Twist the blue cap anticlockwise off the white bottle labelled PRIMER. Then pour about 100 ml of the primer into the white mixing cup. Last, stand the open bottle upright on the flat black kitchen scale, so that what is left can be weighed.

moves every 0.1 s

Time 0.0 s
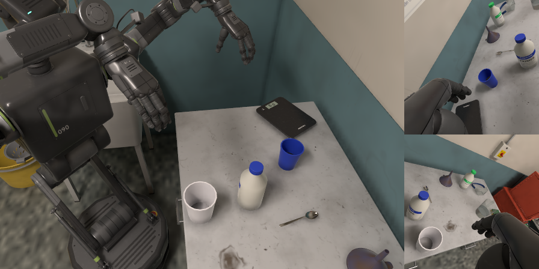C547 R467612376500600500579500439096t515488623i521606624m504606625r487607622l472604602e390568335 L525630467500600500421500561096t515512623i521394624m504394625r487393622l472396602e463622531

R500500499 L500499499
L500500496499500500500
L501503493498499501500
R499499498 L503507486495498502500
L505512479492497504500
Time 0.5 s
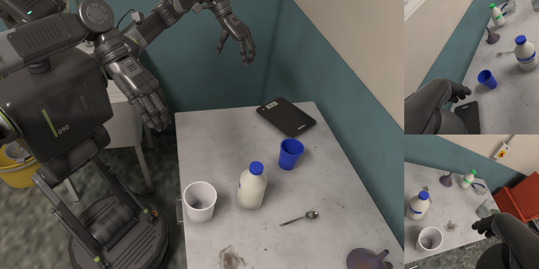C547 R467612376500600500579500439096t515488623i521606624m504606625r487607622l472604602e391568335 L525631464499600497420501560096t515512623i521394624m504394625r487393622l472396602e463622531

L507517470488497505500
L509522463485496507500
L510525458483495507500
L511527456482494508500
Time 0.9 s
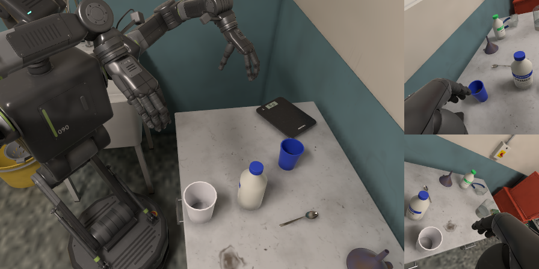C547 R467612376500600500579500439096t515488623i521606624m504606625r487607622l472604602e390568335 L528639451491597479417505556096t515512623i521394624m504394625r487393622l472396602e466624530

L510527455482494508500
L510528455482494508500
L510527455482494507500
L511528455481493508500
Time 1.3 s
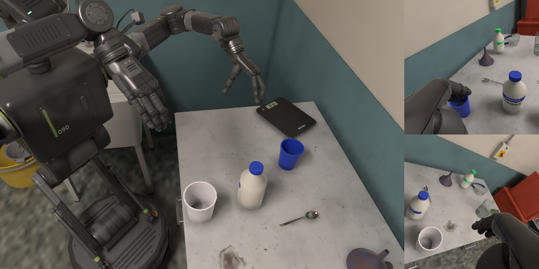C547 R467612376500600500579500439096t515488623i521606624m504606625r487607622l472604602e390568335 L532650433484588456412508547096t515512623i521394624m504394625r487393622l472396602e471627527

L511529455481493508500
L510529455481494508500
L510529455481494507500
L510529454481494507500
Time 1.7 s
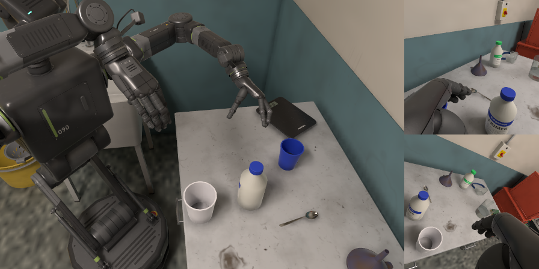C547 R467612376500600500579500439096t515488623i521606624m504606625r487607622l472604602e390568335 L536660416479572434408509538096t515512623i521394624m504394625r487393622l472396602e479633521

L510530455482493508500
L509530457482493508500
L508533463482493508500
L506535471481494507500
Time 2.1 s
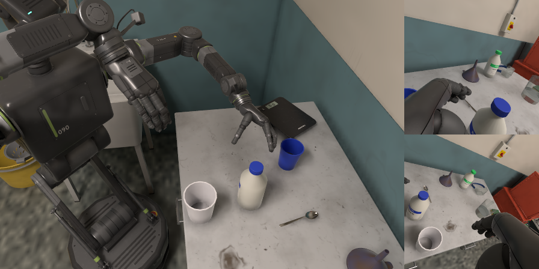C547 R468612376500600500579500439096t515488623i521606624m504606625r487607622l472604602e390568335 L540671399479552417404506528096t515512623i521394624m504394625r487393622l472396602e486644512

L504534481483495507500
L502528491487496505500
L501522497491496504500e494530495
L500521499492497503500e486544496
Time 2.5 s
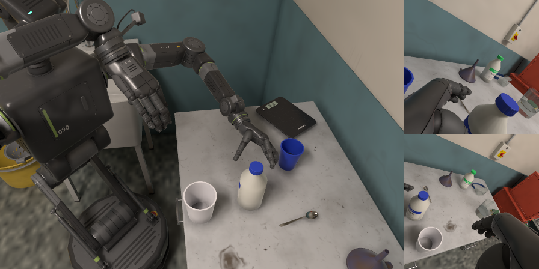C547 R468612376500600500579500439096t515488623i521606624m504606625r487607622l472604602e390568335 L541682393481534408403504522096t515512623i521394624m504394625r487393622l472396602e487654508

L500523501491497504500e477559494
L500526503490497504500
L500524505491497504500
L500518505493497503500
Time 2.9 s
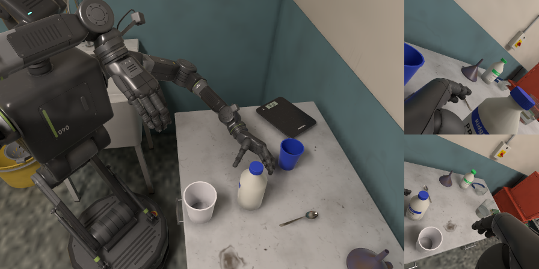C547 R468612376500600500579500439096t515488623i521606624m504606625r487607622l472604602e390568335 L542692394482521404402501518096t515512623i521394624m504394625r487393622l472396602e477677505

L500509503
hold
hold
hold
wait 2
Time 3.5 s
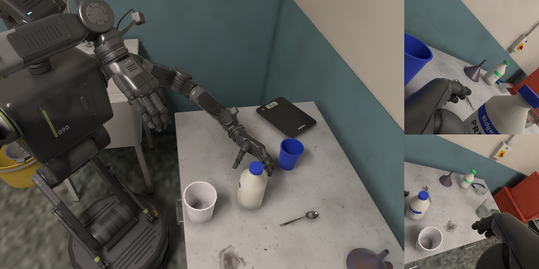C547 R468612376500600500579500439096t515488623i521606624m504606625r487607622l472604602e391568335 L542694395484518403401500516096t515512623i521394624m504394625r487393622l472396602e473682503

L499498498
L498497498
hold
hold
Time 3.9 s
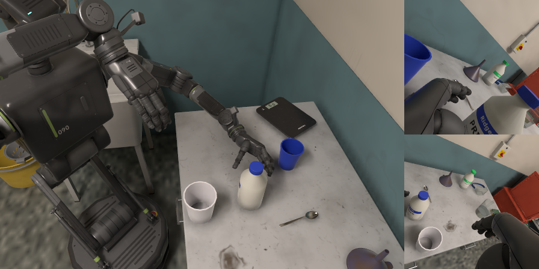C547 R468612376500600500579500439096t515488623i521606624m504606625r487607622l472604602e390568335 L542694395484518403401500516096t515512623i521394624m504394625r487393622l472396602e473682503

hold
L498500494
L498500487
L496501477
L496502469
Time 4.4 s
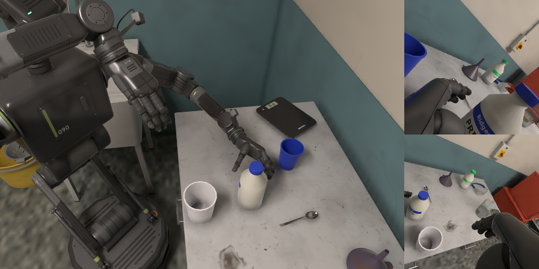C547 R467612376500600500579500439096t515488623i521606624m504606625r487607622l472604602e390568335 L541694391484518403401500517096t515512623i521394624m504394625r487393622l472396602e476681501

L495503464
L495502465
L496501474
L497501484
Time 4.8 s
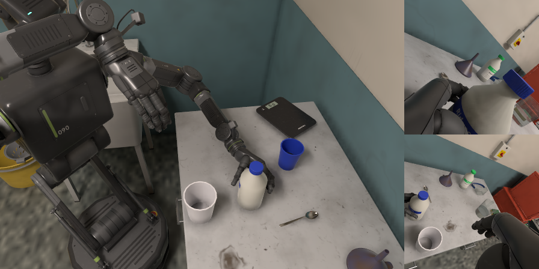C547 R468612375500600500579500439096t515488623i521606624m504606625r487607622l472604602e390568335 L540695378484518403401500517096t515512623i521394624m504394625r487393622l472396602e484676494

L498500493
hold
hold
L499499500
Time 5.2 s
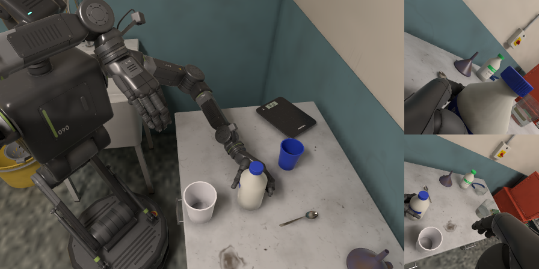C547 R468612376500600500579500439096t515488623i521606624m504606625r487607622l472604602e391568335 L540696376484518403401500516096t515512623i521394624m504394625r487393622l472396602e486674493

hold
hold
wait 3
L497499499
hold
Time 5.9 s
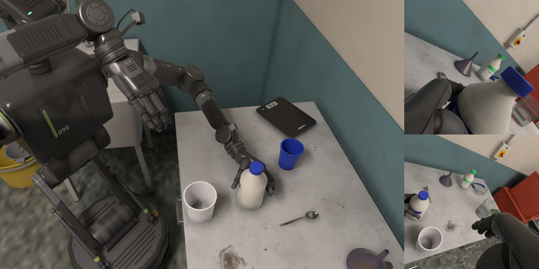C547 R468612376500600500579500439096t515488623i521606624m504606625r487607622l472604602e391568335 L540696376484518403401500516096t515512623i521394624m504394625r487393622l472396602e486674493

hold
hold
L499498498t500496501m500505500r500505500l500503502
L498498497
Lm500505500r500505500l500503502
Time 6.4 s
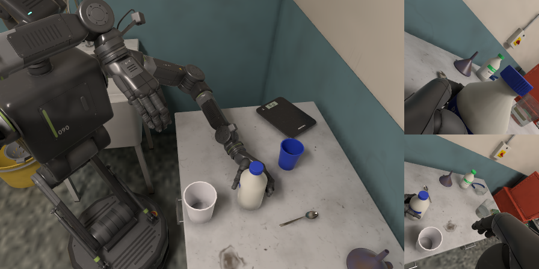C547 R468612376500600500579500439096t515488623i521606624m504606625r487607622l472604602e391568335 L539696376484518403401500516096t515509624i521394624m504398625r488397622l472398603e486674493

Lt500493500m500505500r500505500l500504502
Lt500494500m500505500r500505500
Lt500494500m500505500r500505500l500503501
Lt500495500m500505500r500505500
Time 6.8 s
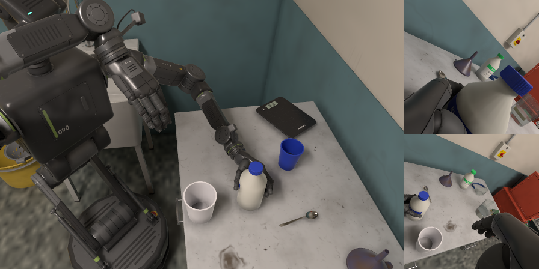C547 R468612376500600500579500439096t515488623i521606624m504606625r487607622l472604602e390568335 L539696376484518403401500516089t515502624i521394624m504403625r488403622l472402606e487673493

L499499499t500494500m500505500r500505500
Ri501500500r500492501l500499501 Lt500499500m500505500r500505500l500504502
Ri502500500m501500500r500462496l502480507 Lm500505500r500505500l501509504
Rm502500500r502437471l505448498 Lm500505500r500499500l501514503
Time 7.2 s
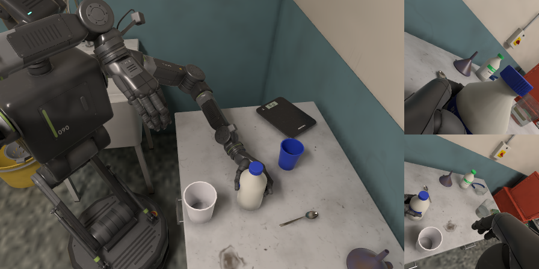C547 R468612376500600500579500439096t515488623i522605624m504606625r487593623l472599605e390568335 L539696376484518403401500516084t516500624i521394624m504409625r488408621l472406607e487674493

Rm502500500r502446450l507437471 Lm500505500r500499500l500510502
Ri501500500r502473451l505458452 Lm500505500l500501500
Rr501495473l502486462 Lm500501500
Rl500500485 Lt499492501i500502501r500501500l500495499
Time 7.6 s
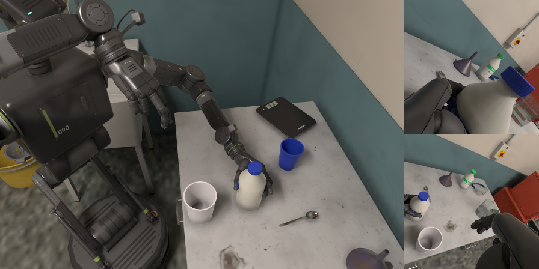C547 R468612376500600500579500439096t515488623i524605624m506606625r490540569l478538565e390568335 L539696376484518403401500516085t516503624i521394624m504412625r488407621l473411609e487674493

Rr500501497l501500497 Ll500497499
R500501498500501500500t500505501i500491501m500494500r500501498l501501497 L499497499t500481501i500508502m500505499r500502500l500497499
R502503496500502500500t500511501i500486501m500489500 L499495499t501471499i500514503m500510499r500504500
R506507492500504500500t500511501i500486500m500488500l500501498 L499491497500501500500t501466497i499516503m500514498r500506500
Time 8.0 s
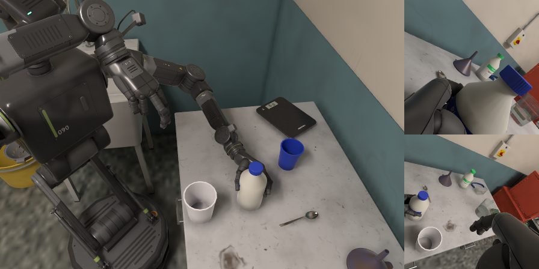C547 R468613375500600500578500438091t515493624i524596626m506601625r490540566l479539561e391569335 L539696376484518403401500517075t515496624i521401626m504410625r487407621l472407607e487673493

R509511487500507500500t500512500i500489500m500488500 L497486492499503500500i500511502m500516498r500508500l500501501
R512516482500510500500t500512500i500495500m500488500 L494482483499506500500t502467496i500511502m501518497l500504502
R516521477500513500500t500506500i500494500m500494500 L490483473500510500500t502468496
R519525473500516499500t500506500m500495500 L488484463500514500500r501507500l500502501
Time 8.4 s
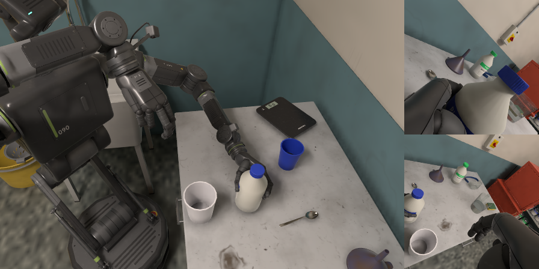C547 R473619369499600500570500429064t515507624i524586625m506586625r490540566l479539560e395571335 L537691370477517404403500524073t516495624i520402626m504412625r487410621l472407608e489673490

R522528470500517499500t500504500i500498500m500498500 L485487455500517500500t501467496r501507500l501503501e499524457
R523529469500518500500t500514499i500495500m500493499r500500498l500500498 L483490451500519500500
R523529469500518500500t500501500i500499500m500499500r500499500l500500499 L481490450500519499500i500512502r500504500
R523529470500518500500i500501500r500500501 L478493452501519499500
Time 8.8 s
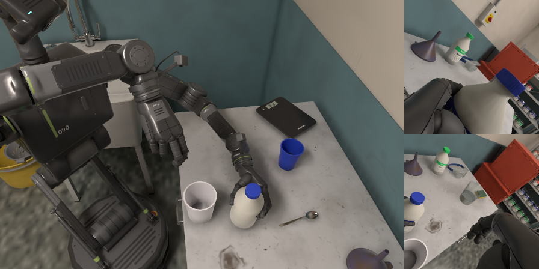C547 R483630358499600500552501415050t515516624i524581625m506582625r490540565l478539559e403576336 L531688352454517413411500546073t516495624i520402626m504412625r487411621l472408608e489681471

R523529470499518499500i500502500m500502500l500500501 L474495455501519499500
R523529469499518499500 L468499459500519500500
R523529470500518499500e529535498 L463503463500519500500
R523529470500518500500l501500500e531546494 L461506466500518500500
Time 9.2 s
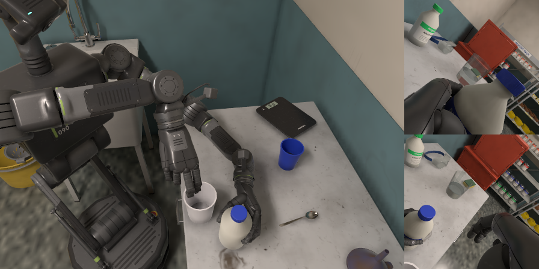C547 R492642346500600500530500405058t515510624i524583625m506584625r490540566l478539560e412585337 L519688337434517427426500567073t516495624i520403626m504412625r487411621l472408608e488682452

R522529470500518500500e531551495 L463508469501517499500
R522528470499517499500e528547502 L469510475501514499500
R520526472499516499500e525544507 L476510483500510499500t499467496i501511502m500515498l500503501
R518523476499514499500e523539512 L485509490500506500500
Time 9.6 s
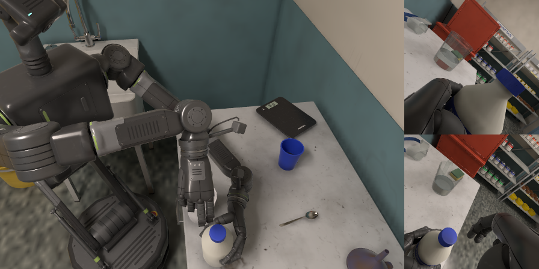C547 R502653334500600500507500400058t515510624i524583625m506584625r490540566l479539560e423603336 L507692327421518441441500580073t516495624i520403626m504412625r487411621l472408608e486682439

R515519481500512500500e520536516 L492509496
R511514485500509500500e515528516 L497508499
R506511489500507500500e511519514 L498509500
R503505493 L497509500
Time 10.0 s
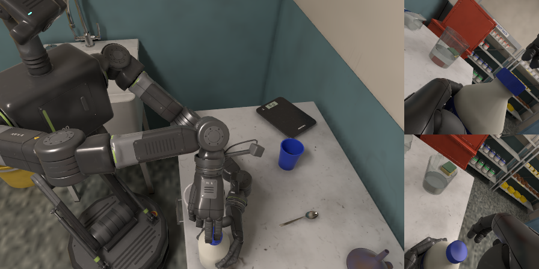C547 R507659328499600501494501400058t515510624i524583625m506584625r490540566l479539560e429614342 L505693326419517443442501582073t517495624i521403626m504413625r488411621l473409608e485681436

R501502496
hold
hold
Lt496467496i500511502l499501500
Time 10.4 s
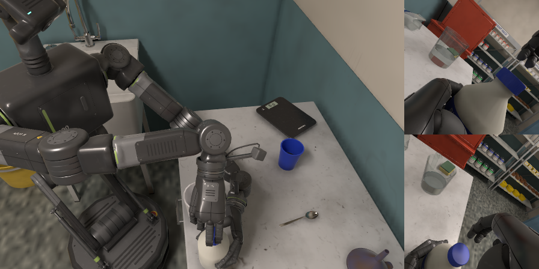C547 R507660327500600500493500400058t515510624i524583625m506584625r490540566l479539560e430615343 L505693326420517443442502582073t518495624i521403626m505413625r488411621l473409608e485681436

L498508500
hold
R498498499
hold
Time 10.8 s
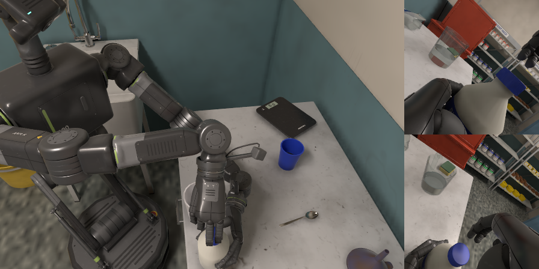C547 R507660328500600500493500400058t515510624i524583625m506584625r490540566l479539560e430615343 L505693326419517443442501582073t517495624i522402626m505412626r488411621l472409608e485681436

hold
Lt495467496r500505500l501500500
hold
hold
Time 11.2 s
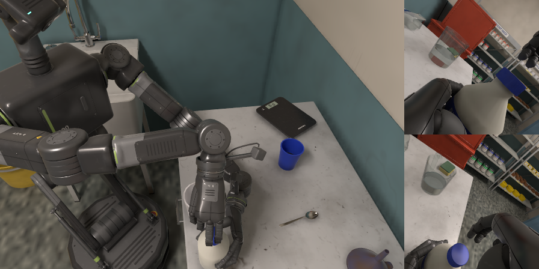C547 R507660327500600500493500400058t515510624i524583625m506584625r490540566l479539560e430615343 L505693326419517443443501582073t517495624i522402626m505412626r488411621l473409608e485681436

L498503502499500500500
L499500503496500500500
L499500504495500501500
L499501503495500501500
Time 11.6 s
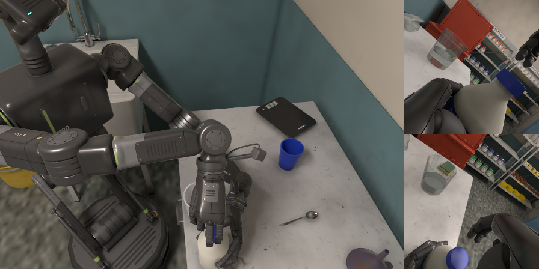C547 R507660327500600500493500400058t515510624i524583625m506584625r490540566l479539560e430615343 L505693326419513443443505582073t515495624i521402626m504412626r488411622l473408608e484683436

R498498500
hold
hold
Lt499467496i500510502r501506500
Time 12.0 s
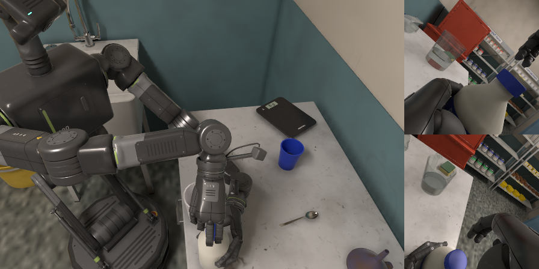C547 R507660327500600500493500400058t515510624i524583625m506584625r490540566l479539560e430615343 L505693327419511442443507582073t514495624i521402626m504412626r487411622l473408608e483684436

hold
R498501500t500505500i500495500m500495500
R498506501
R498513502t500501500i500499500m500499500
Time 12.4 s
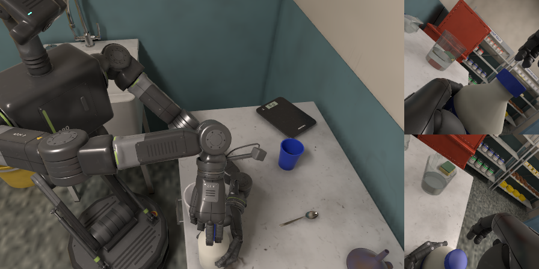C547 R507660327500600500493500400051t515513624i524579625m506580625r490540566l479539560e430615342 L505694327419511442443507582073t515495624i521402626m504412626r488411622l473408608e483684436

R499520502t500507500i500497500m500497500r500500499l500500499e502515497
R499521502t500501500i500499500m500499500l500499500e502516498 Lt500467496
R498517502t500506500i500496500m500497500l500500499e502514498
R498510501t500498500i500501500m501500500l500500501
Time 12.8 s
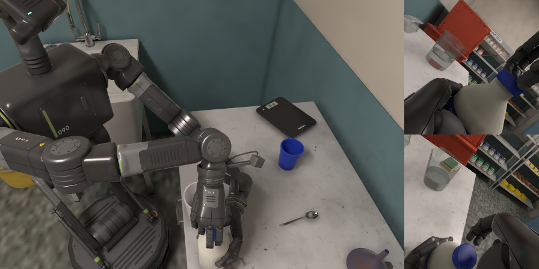C547 R507668328500600500493500400046t515517624i524578625m506578625r490540566l479539559e430620341 L505694327419511442443507582073t515495624i521402626m504412626r488411622l473408608e483684436

Ri500501500
R498500500m500501500r500500501
Rt500499500
hold
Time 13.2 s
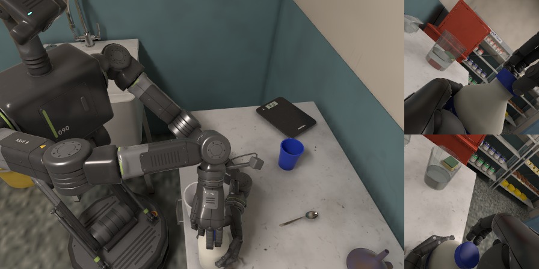C547 R507669329500600500493500400048t515515624i524578625m506579625r490540566l479539560e430621341 L505694327419511442443507582073t515495624i521402626m504412626r488411622l473408608e483684436

hold
hold
R498499500
Lt501467496r500506500l500501501
hold
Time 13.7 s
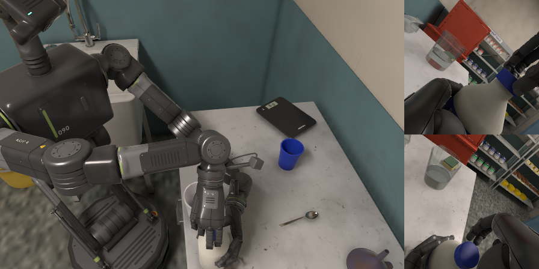C547 R507669329500600500493500400048t515515624i524578625m506579625r490540566l479539560e430621341 L505694327419511442443507582073t515495624i521402626m504412626r488411622l473408608e483684436

hold
Rt500506500i500494500m500495500
Rt500511500i500489500m500489500 Li500510502l500503501
Rt500512500i500488500m500489500
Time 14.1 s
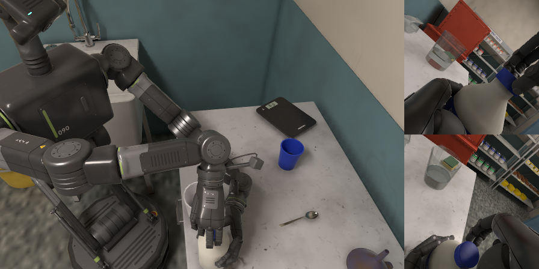C547 R507669329500600500493500400039t515520624i524573625m506574625r490540566l479539560e430621341 L505694327419511442443507582073t516495624i521402626m504412626r488411622l472408608e483684436

Ri500498500m500492500
Rt501510498i499496499m500498499r500500498l500500498
Rt502521494i498491497m500493497r500500497l501500497
Rt502525492i498488496m500491495
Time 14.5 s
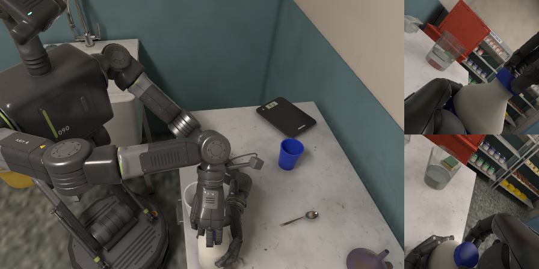C547 R507669329500600500493500400034t515523625i524572626m506572626r490540565l479539558e430621341 L505694327419511442443507582073t516495624i521401626m504412626r488411622l472409608e483684436

R498499500t502518495i499489498m500492497r500500497l501501497 Ll501501500
R498498500500498499500i499489498r500500497
R498498500500494499500l501500498
R498498500500486500500r500500497l500500498
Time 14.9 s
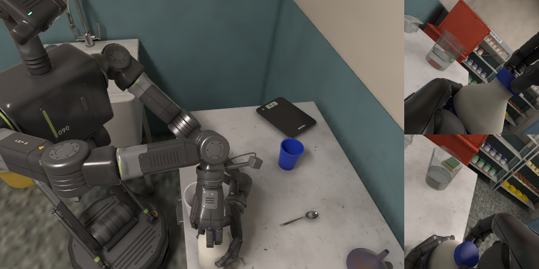C547 R507670329500600500496500400034t516523624i524572625m506572625r490540561l479540555e429621339 L505694327419511442443507582073t516495624i521401626m504412626r488411622l473409608e483684436

R498499500500476500500e485500472 L499499500500501499500
R498498500500469500500t500521494i499487497m500491497r500501497l500500498 L498499500500502499500
R498498499500464499500t497524493i499486497m500491497r500501497l500501498e478502463 L498499499501503499500
R499498500500461500500t494526491i499484496m500491496l500501498
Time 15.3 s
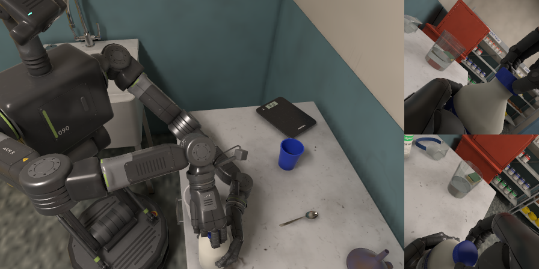C547 R507670328500600500531500405032t524524624i523573626m506569624r490541558l479540553e423620327 L505694327419511443443507582073t517495624i521401626m504412626r488411622l473409608e483683435

R499498501501458500500t490525492r500501498 L497499500501503499500
R499498501501456500500t488525492l500501499 L497499500500504500500
R499497501501454499500m501491497r499501499
R498498500501453499500 L498499499501504500500
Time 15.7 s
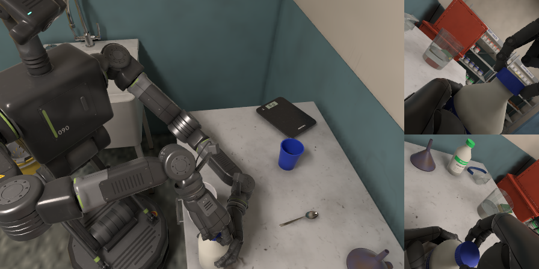C547 R507669329500600500578500437032t512525624i524572625m506572625r490542556l478541551e413621315 L505694327417511446446507584073t516495624i521401626m504412626r488411622l473409608e483682433

R498498499500453500500t502524492i498486496m500487496r499502499 L498499500501503499500
R498498499500456500500 L499499500501503499500
R499498500500463500500 Lt498467496
R499498500501474499500t505526492i498487497 L499499501501502500500
